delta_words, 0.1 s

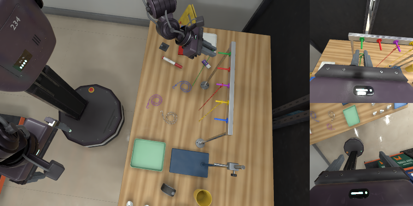R -243 509 24, 0 100 0, -37 0 -93, 110. L 229 681 402, 86 50 -13, -15 0 -99, 13. Base. Camera 1873, 1 96 28, 100 -1 0

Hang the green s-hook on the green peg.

R right 0 tipaway 0 L right 9 near 2 tipaway 0 close 13 B500500500
